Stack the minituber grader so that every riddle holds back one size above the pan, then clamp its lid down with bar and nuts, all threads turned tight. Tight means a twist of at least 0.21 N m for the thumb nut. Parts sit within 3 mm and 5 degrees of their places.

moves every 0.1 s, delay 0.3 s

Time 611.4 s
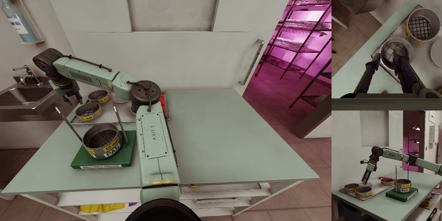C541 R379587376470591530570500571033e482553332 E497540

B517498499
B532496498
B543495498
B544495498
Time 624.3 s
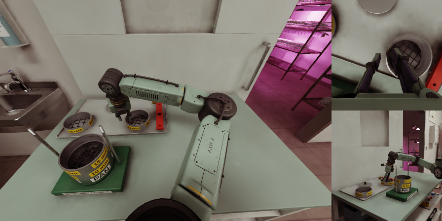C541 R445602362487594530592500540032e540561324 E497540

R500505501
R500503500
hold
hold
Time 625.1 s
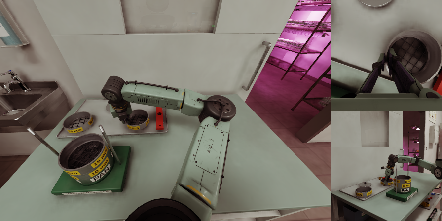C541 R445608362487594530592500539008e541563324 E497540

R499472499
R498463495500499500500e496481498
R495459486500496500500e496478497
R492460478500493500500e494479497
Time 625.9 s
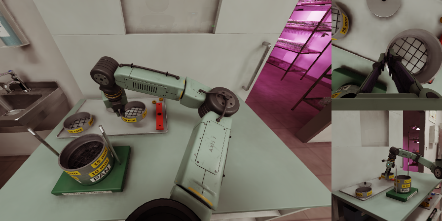C541 R443589356485594529590501544008e539554323 E497540

R484474458500489499500
R483478455500489499500e483484501
R482483452500488500500e482485501
R482488452500489500500e481487502
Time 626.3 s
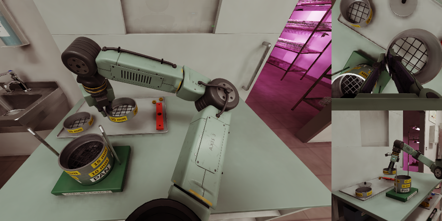C541 R437575340480594527581501559008e535547323 E497540

R483493452499489500500e480489502
R485496452499490500500e480489501
R489499454500491500500e481491501
R491501457500491500500e483491500
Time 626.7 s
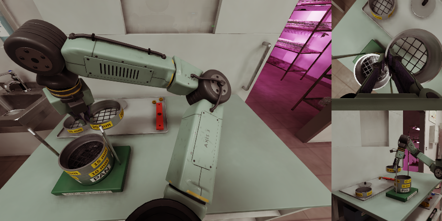C541 R429567320476594523570500571008e527540323 E497540

R494503463500492500500e482497503
R496505469500494500500e477508510
R498506480499496500500e482510509
R499506489
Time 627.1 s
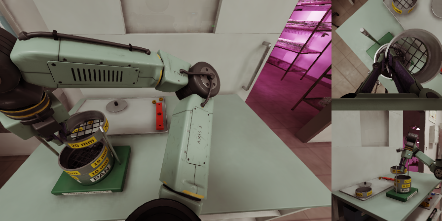C541 R424566300473594520559500581008e519536324 E497540

R500505496500499499500
R500503499
hold
hold
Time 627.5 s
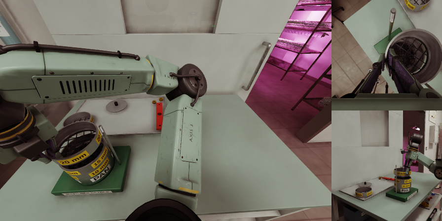C541 R423569290472595517554501584008e512538327 E497540

hold
R501501500500500501500
R501502501
R502504501499500501500
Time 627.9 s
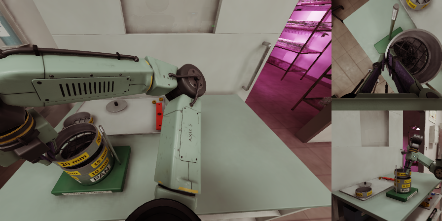C541 R423570290472595517553500585008e512539327 E497540

R502505500499500501500
R502506500
R501506500
R500506500500500500500
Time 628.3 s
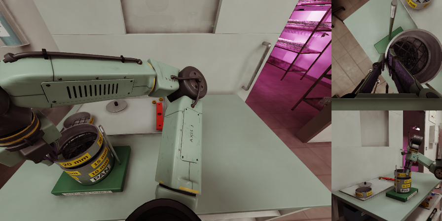C541 R424571290471594516553502585008e513540327 E497540

R500506500
R501505500
R501503500
hold
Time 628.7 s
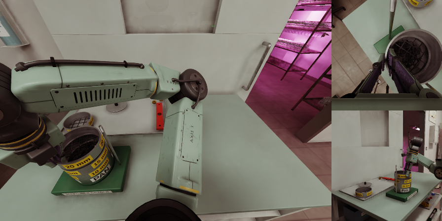C541 R424574290470594515553503585008e514542328 E497540

R500501500
hold
hold
R500502500500500500512
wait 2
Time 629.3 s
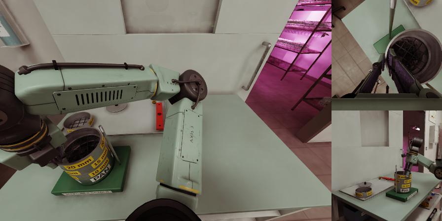C541 R424575290470594515553503585008e514543328 E497540

hold
hold
hold
R500496500
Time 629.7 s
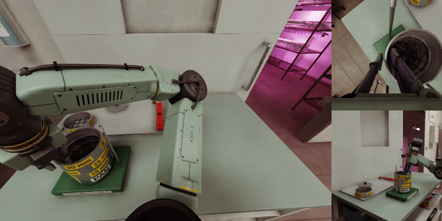C541 R424575290470594515553503585020e514543328 E497540

R500489500
R500481504
R499474510e502490495
R497474520500501500500
R496480533501502500500
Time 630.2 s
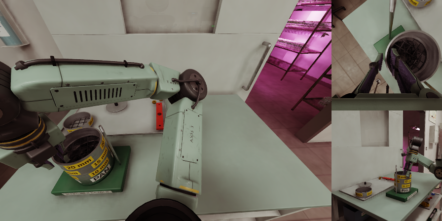C541 R424572290471594515553503585020e514543328 E497540

R492490541501502500500
R488497543501502500500e500506503
R483503541501503500500e496505503
R479507539e490505504
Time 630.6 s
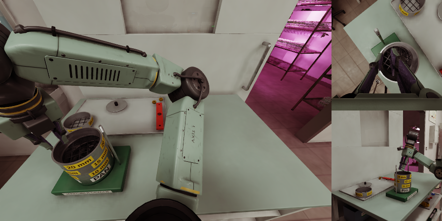C541 R423562301471594516555503584020e515541327 E497540

R472512537501502500500e484506505
R467516535501503500500e478505505
R464519532502503501512e475506505
R461521530502503501500e472507505
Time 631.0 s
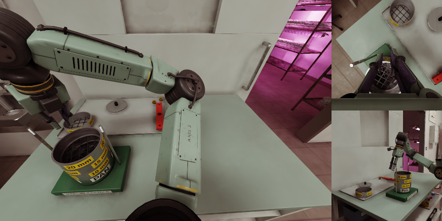C541 R415564318472594517557502582020e512543329 E497540

R460523529e469508504
R459524528501502501500e467509503
R460523527501503501500e467509502
R460523526502503501500e466509500
